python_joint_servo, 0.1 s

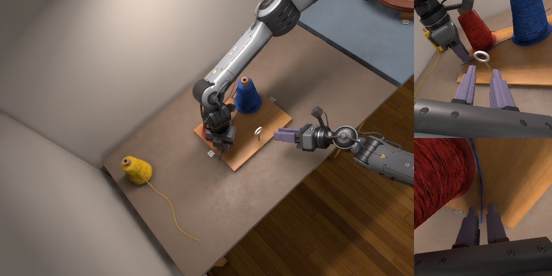R joints 55 23 -61 36 -64 -26 47, 607 -292 54, 9 4 -99, -64 77 -3, 17. L joints 60 6 -129 81 33 -27 -148, 442 -180 121, 53 -76 -37, -76 -23 -61, 26. Torso joints 519. Base. Camera 734 125 1056, -9 -43 -90, -81 56 -19
right.servo_j([0.963, 0.406, -1.057, 0.635, -1.119, -0.453, 0.823])
right.gripper.move(0.017)
left.servo_j([1.048, 0.105, -2.258, 1.416, 0.570, -0.468, -2.576])
left.gripper.move(0.026)
torso.move(0.519)
base.move(0.000, 0.000, 0.000)

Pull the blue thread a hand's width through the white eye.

right.servo_j([0.998, 0.314, -1.083, 0.412, -1.088, -0.393, 0.694])
left.servo_j([0.985, 0.146, -2.160, 1.422, 0.531, -0.428, -2.381])
